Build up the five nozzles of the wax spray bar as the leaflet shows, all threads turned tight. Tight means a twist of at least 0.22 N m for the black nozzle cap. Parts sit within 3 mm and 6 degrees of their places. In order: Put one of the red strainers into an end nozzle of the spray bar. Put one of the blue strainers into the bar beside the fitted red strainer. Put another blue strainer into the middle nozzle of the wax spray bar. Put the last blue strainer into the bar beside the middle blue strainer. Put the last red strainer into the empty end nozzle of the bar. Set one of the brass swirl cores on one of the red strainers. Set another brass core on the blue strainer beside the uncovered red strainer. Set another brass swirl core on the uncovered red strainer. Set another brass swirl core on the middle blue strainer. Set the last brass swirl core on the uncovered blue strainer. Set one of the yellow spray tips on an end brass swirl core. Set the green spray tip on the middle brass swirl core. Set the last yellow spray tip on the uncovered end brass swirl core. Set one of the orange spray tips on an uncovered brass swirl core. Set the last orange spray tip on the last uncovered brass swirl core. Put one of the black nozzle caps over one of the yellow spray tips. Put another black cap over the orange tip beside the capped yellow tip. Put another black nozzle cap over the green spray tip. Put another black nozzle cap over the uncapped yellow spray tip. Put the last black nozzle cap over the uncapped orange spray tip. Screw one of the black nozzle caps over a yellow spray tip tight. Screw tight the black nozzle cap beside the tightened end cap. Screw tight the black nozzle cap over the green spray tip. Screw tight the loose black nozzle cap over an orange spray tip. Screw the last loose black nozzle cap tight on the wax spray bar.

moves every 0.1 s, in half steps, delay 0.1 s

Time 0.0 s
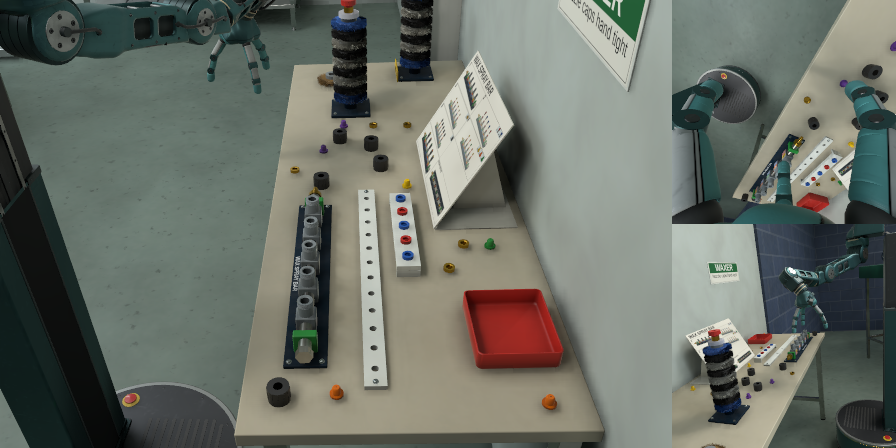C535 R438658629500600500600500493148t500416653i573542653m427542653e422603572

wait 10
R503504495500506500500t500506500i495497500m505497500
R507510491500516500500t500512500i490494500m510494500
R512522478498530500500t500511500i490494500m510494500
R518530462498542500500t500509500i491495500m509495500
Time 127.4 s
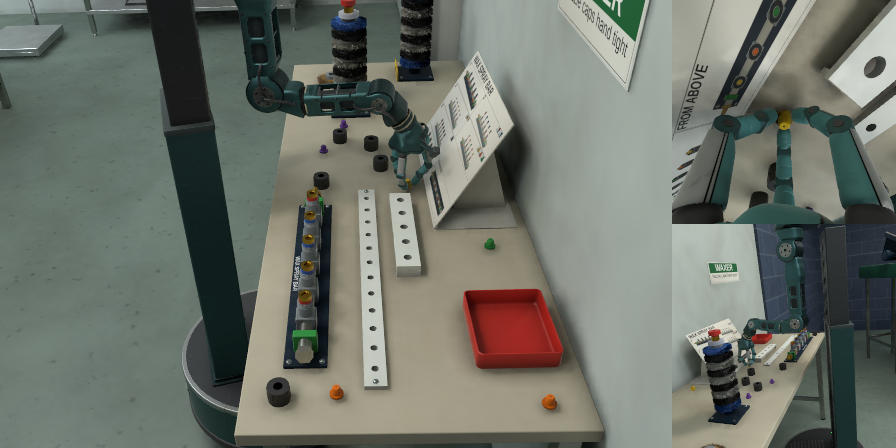C535 R537718597500600500400500492019t500482653i516509653m485508653e454657607

Rt500505500i495497500m505497500
Rt500501499i498499499m501499499
Rt500505497i493496496m506496496
Rt500509495i488493493m511493493
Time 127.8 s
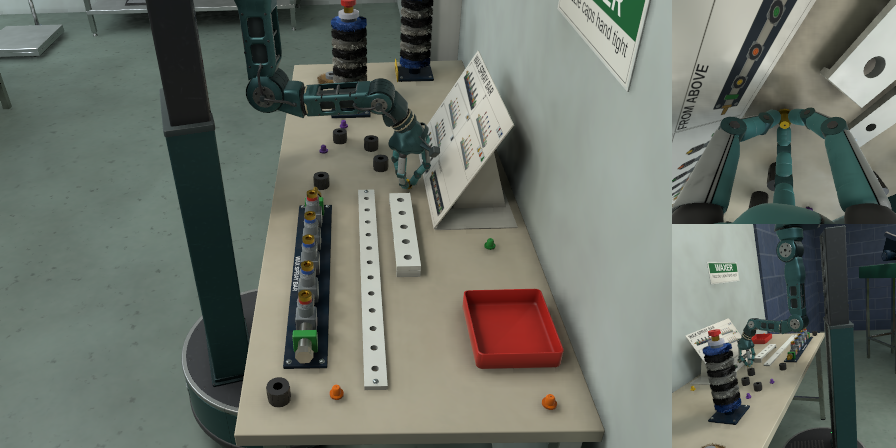C535 R537718597500600500400500492012t500486653i513508654m488507654e454657607

Rt500512494i486492491m515492491
R500492500t500511495
R498478498i486492492
R486460490500504500500t500510495
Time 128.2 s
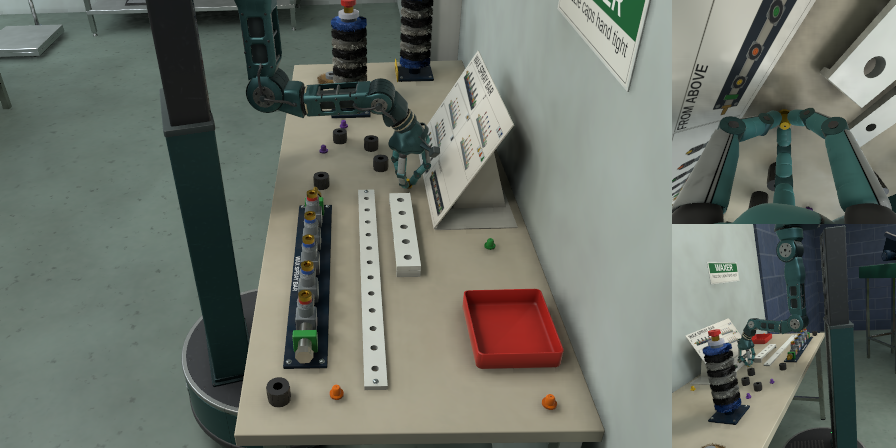C535 R537717597500600500400500492010t500488652i512507652m489507652e454658607

R465442475500506500500
R440432457500510500500
R420432445500512500500
R408438437500512500500
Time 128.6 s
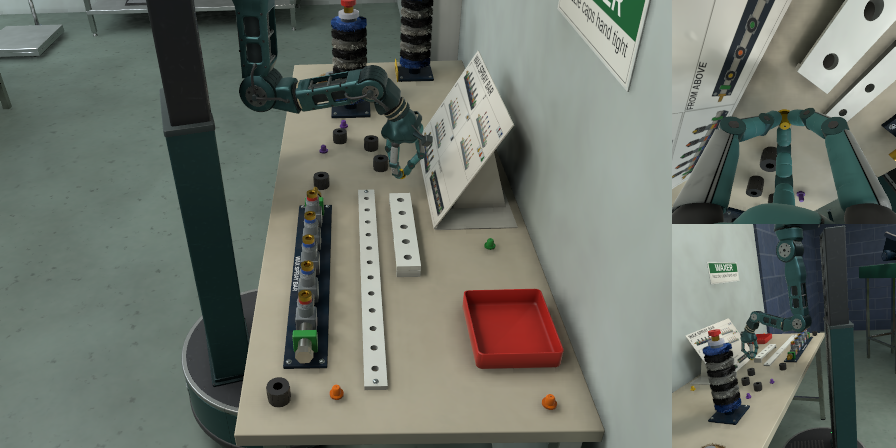C535 R530706593500600500400500496010t500488652i512507653m489506652e449657608

R403444431500512502500
R403448431498512502500
R401450432498514502500
R401450430498514502500
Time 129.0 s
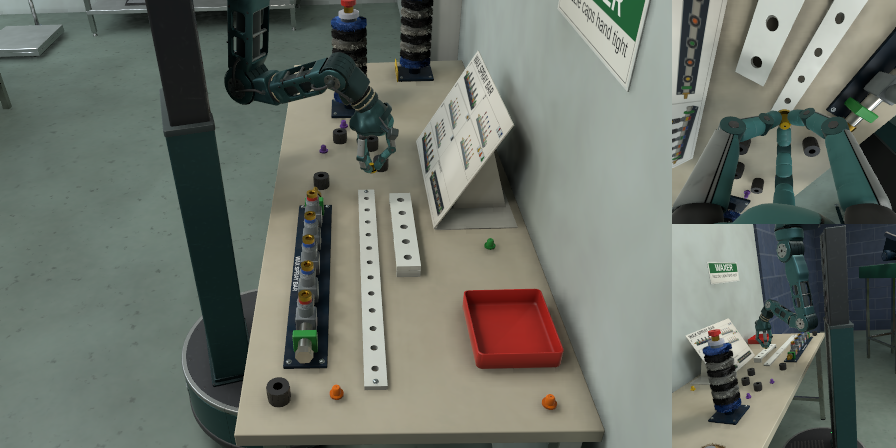C535 R511694580501600501400501505010t500488652i512507653m489506652e441656617

R401450430500512502500
R405456431498512502500
R412466436498512502500
R426482446500510502500
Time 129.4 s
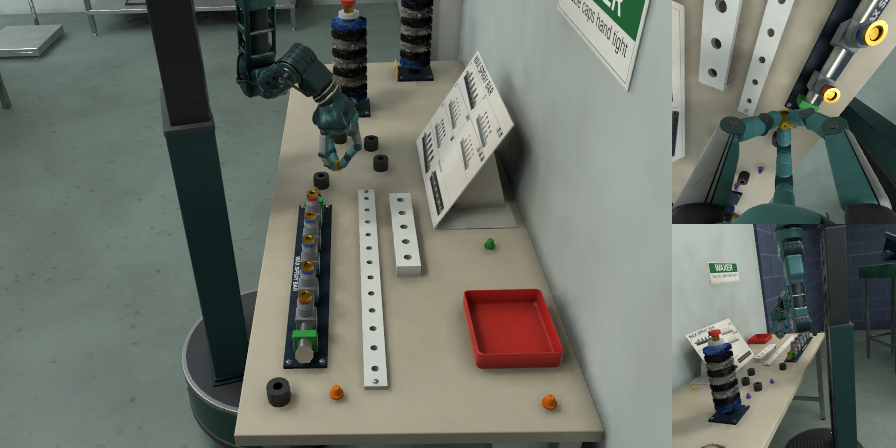C535 R491684566501600500401501514010t500488652i512507653m489506652e448656622

R444500459500508502500
R465516473
R484522489
R495518497
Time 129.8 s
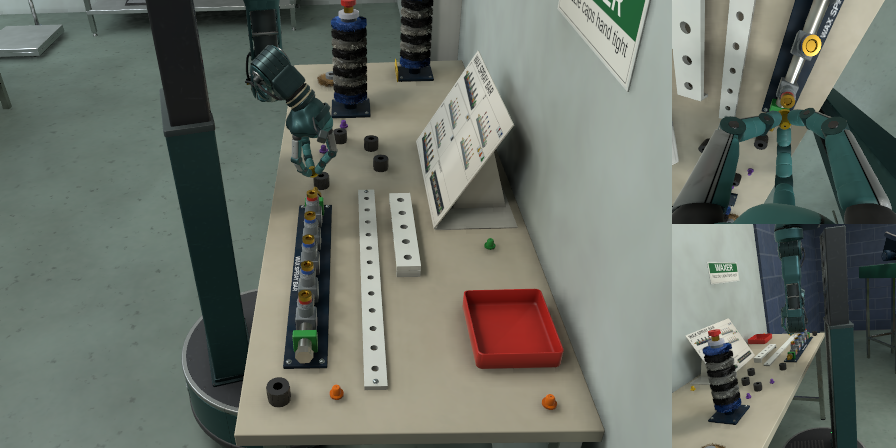C535 R479683557501600500402500520010t500488652i512507652m489506652e454657619

hold
hold
hold
hold
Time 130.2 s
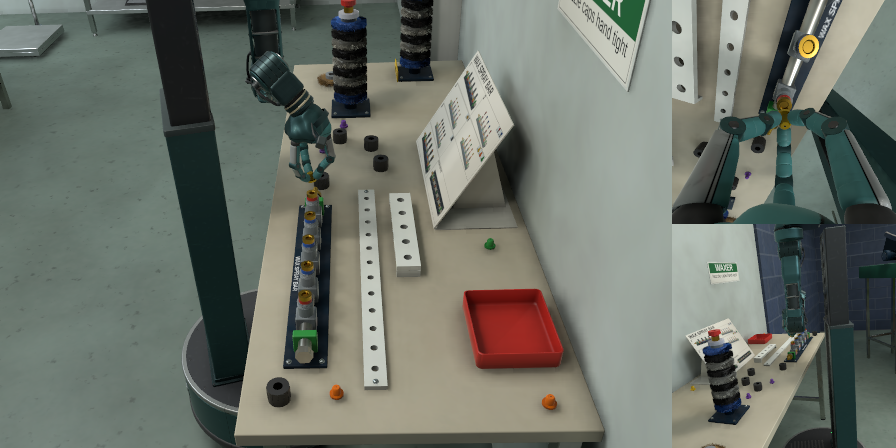C535 R478686557500600500402500520010t500488652i512507652m489506652e454657620

hold
R500504500
R500508498
R500510498
R498512498
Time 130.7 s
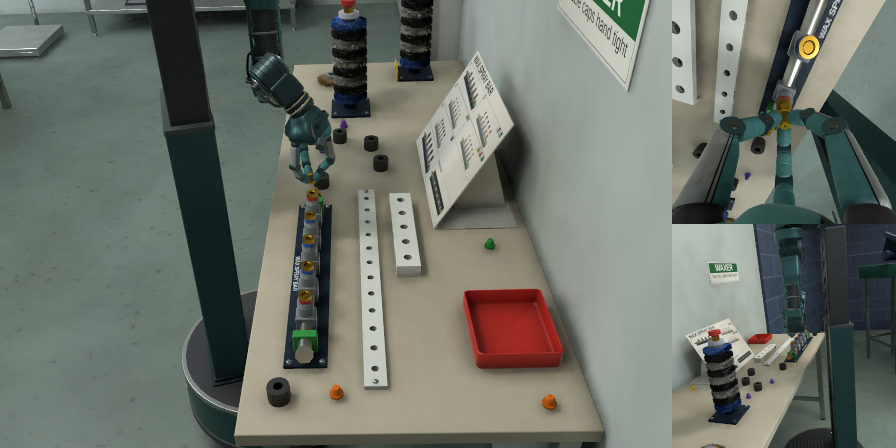C535 R478687557500600500402500520010t500488652i512507652m489506652e454656620

R498512500
R500512500
R502512500
R500512500i485493491m515492491
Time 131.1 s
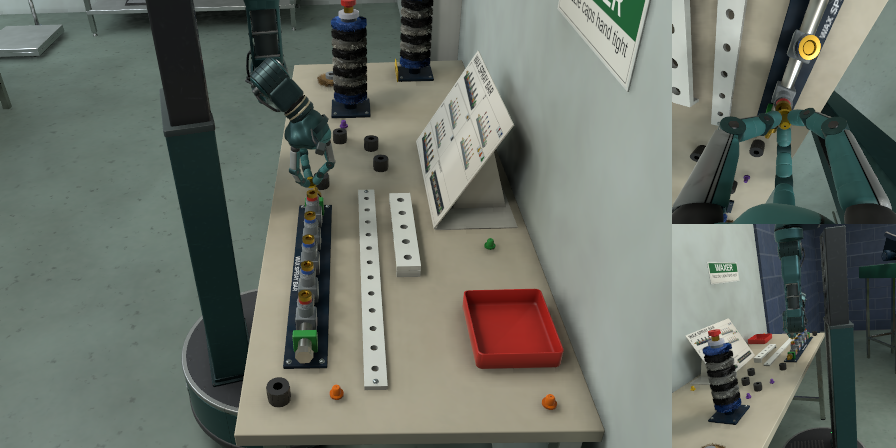C535 R478689557500600500402500520010t500488652i512507652m489506652e454656621

R500512500i485493491m515492491
R500512500t500509496i485493492m515492491
R500512500i485493492m515492491
R500512500i485493491
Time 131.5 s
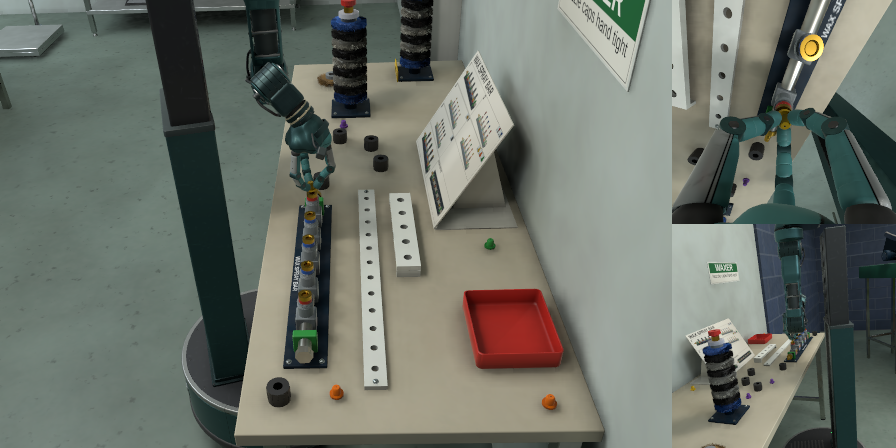C535 R478692557500600500402500520009t500488652i512507652m489506652e454656622

R500512500i485493492m514492492
R500510500i485493492
Rt500510495i485493491
Ri485493491
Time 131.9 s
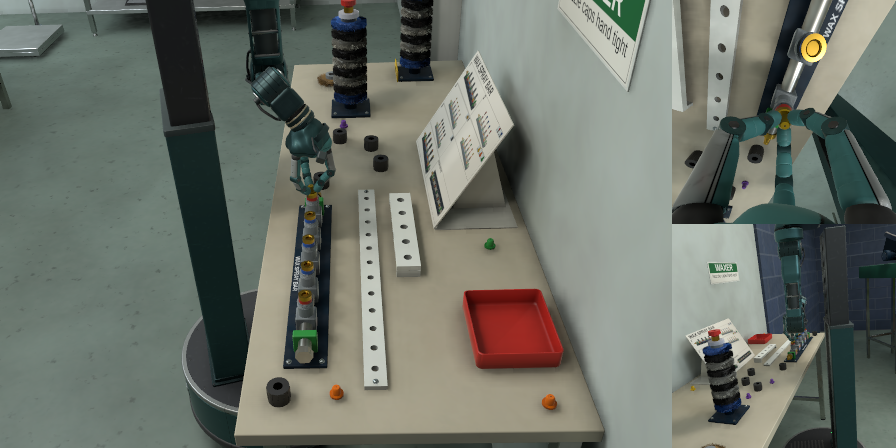C535 R478694557500600500402500520009t500487652i512507652m489506652e454656623

Ri485493491
Ri485493491
Ri485493491
Ri485493491
Ri485493491
Ri485493491
Ri485493491
Rt500507497i489495495m511494494
R500500500500496500500t500502499i497499498m503498498
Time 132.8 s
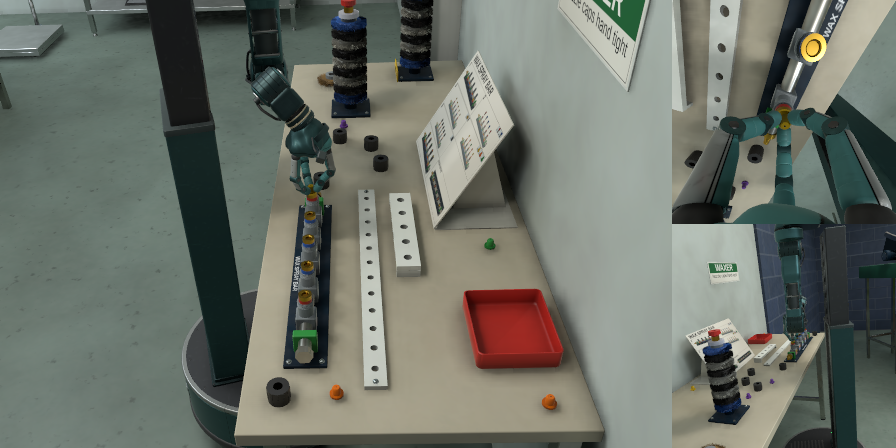C535 R478694557500600500402500520010t500488652i512507652m489506652e454656623

R500500500500494500500t500499500i501500500m499500500
R500500500500494500500t500499500i501501500m499501500
Rt500498500i502501500m498501500
Rt500498500i502501500m498501500
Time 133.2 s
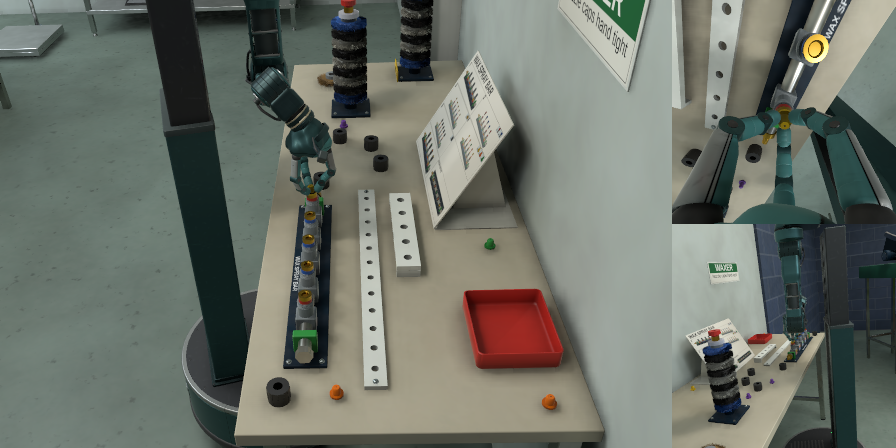C535 R478694557500600500401500517013t500486653i514508653m488507653e454656622

R500498500t500494500i505503500m494503500
R500484500i504502500
R504468497t500496500
R516458485t500498500
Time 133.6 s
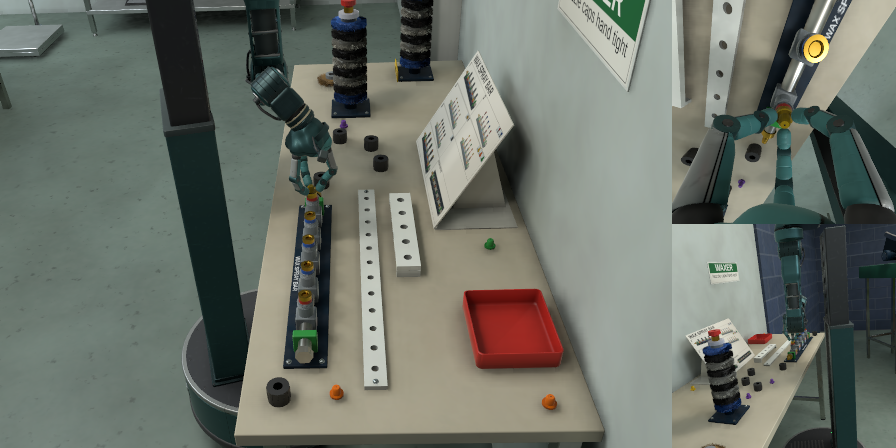C535 R478693557500600500401500516023t500481653i517510653m483510653e454656622

R535458468
R564476446500500498500
R590498432
R608516431499500496500
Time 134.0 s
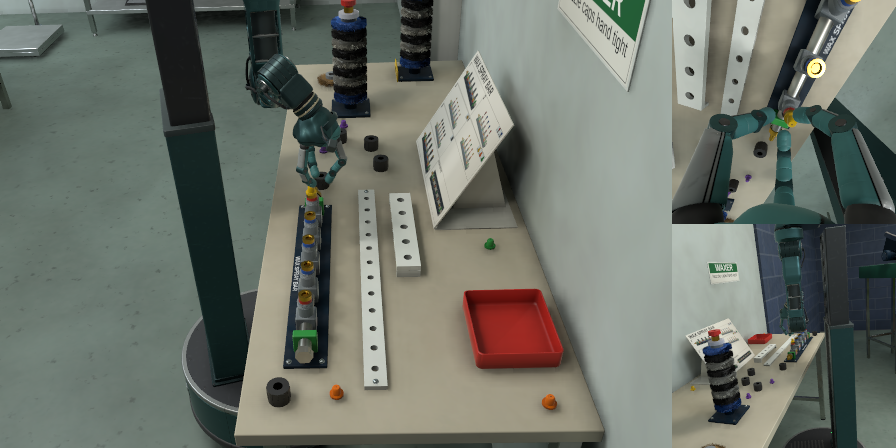C535 R485685551500600500401500516026t500479653i518511653m481511653e455657611

R617522435
R622526445499502496500
R626526452
R627526462499500494500
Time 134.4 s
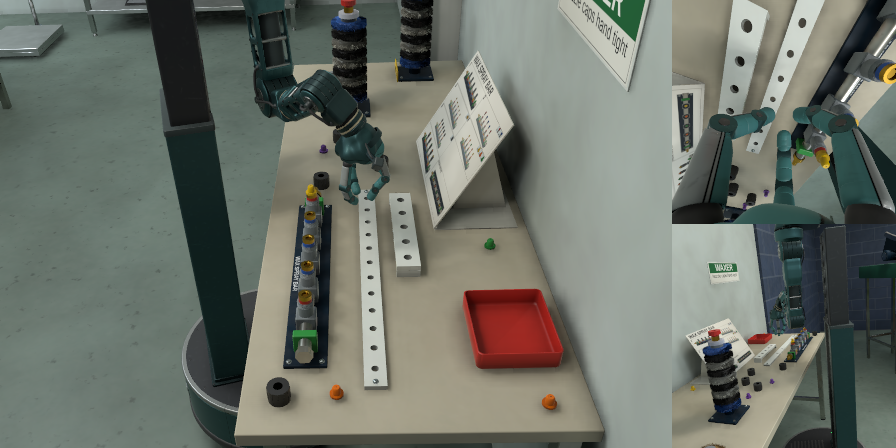C535 R508689537501600500401501517026t500479653i518511653m481511653e462656595

R631526470
R632526477497500494500
R633526485
R633526496
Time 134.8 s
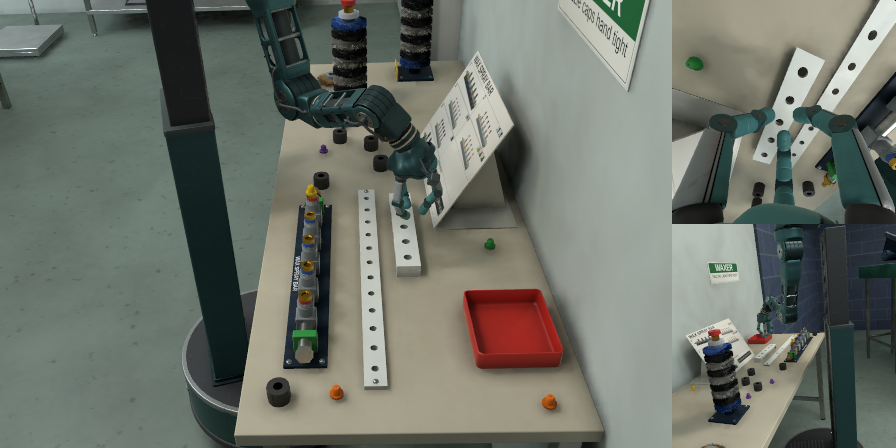C535 R535694530503600500401503517026t500479653i518511653m481511653e475652583

R630526502499500496500
R625530509499500494500
R612536513
R586542514
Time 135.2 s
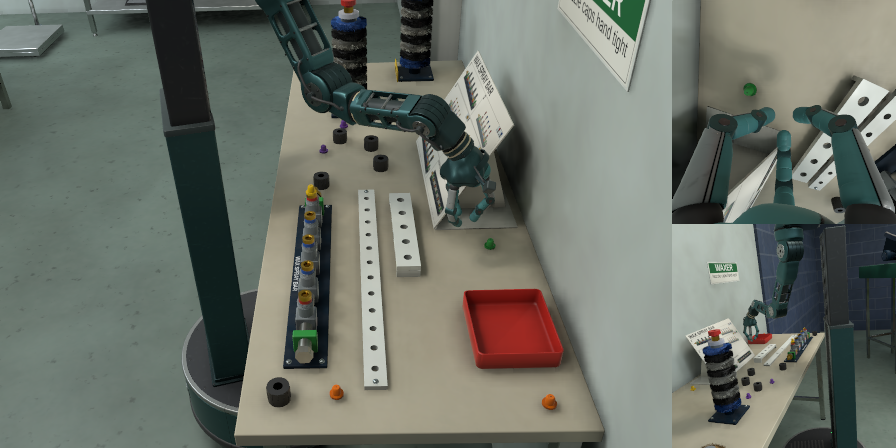C535 R562700530505600500401505516026t500479653i518511653m481511653e491644576

R559544510
R529538505
R508528501
hold
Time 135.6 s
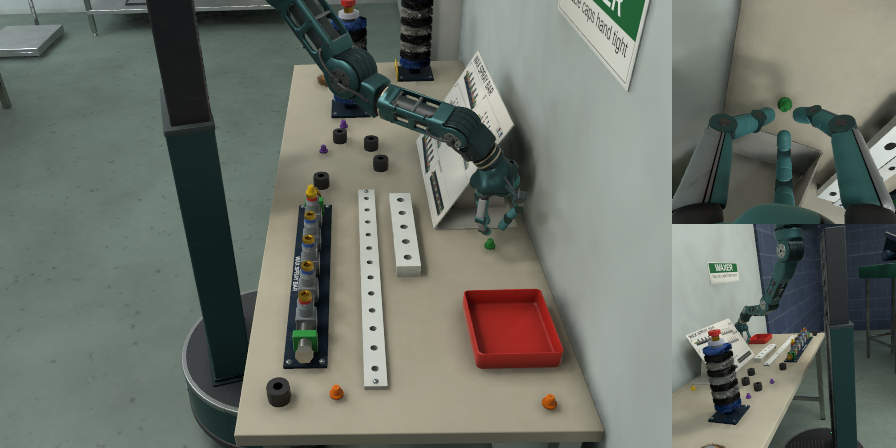C535 R575708533506600499402506516026t500479653i518511653m481511653e502635573

R498504500
hold
hold
R500512500
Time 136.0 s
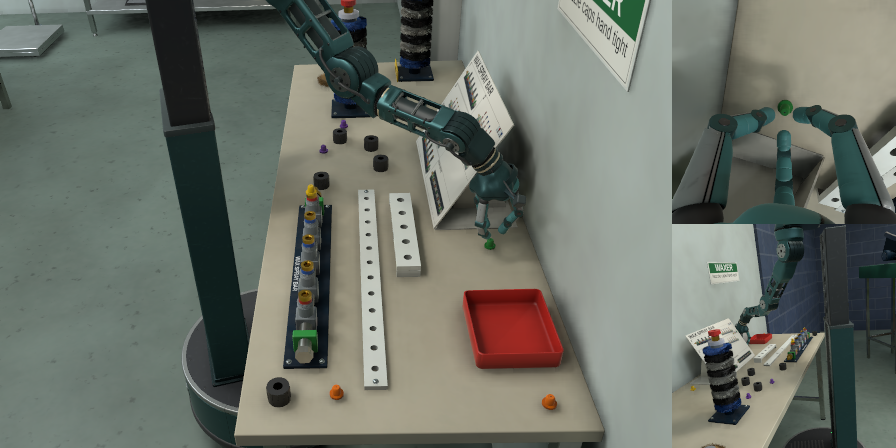C535 R575710533506600499402506517026t500479653i518511653m481511653e502635573

R500524498
R500532498
R502534500
R500528500
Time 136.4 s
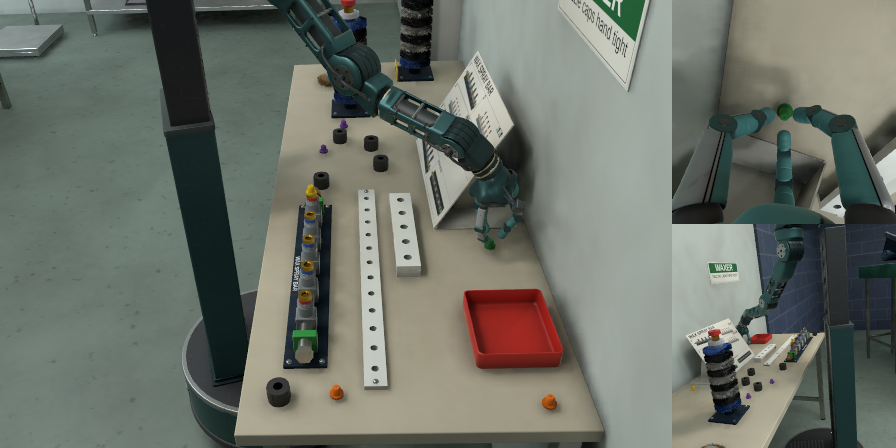C535 R575714532506600499402506517026t500479653i518511653m481511653e504633572

R500516500
R500508500
hold
hold
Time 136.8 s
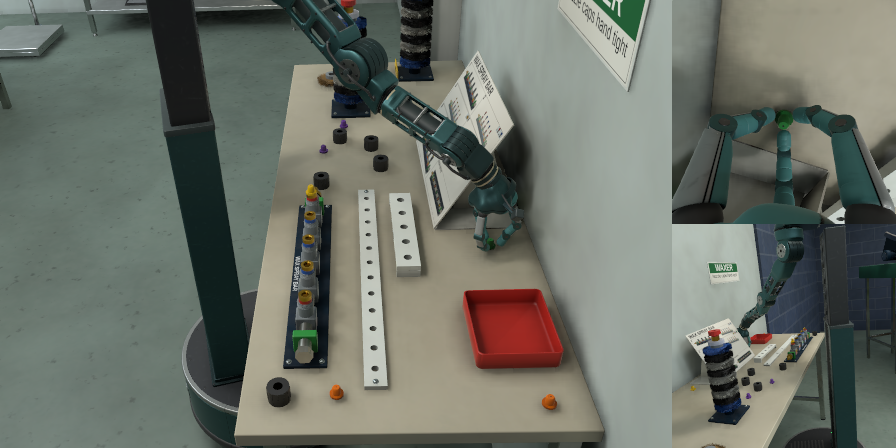C535 R575718532506600499402506517026t500479653i518511653m481511653e507629570

hold
Rt500505500i495497500m505497500
hold
Rt500505500m505497500
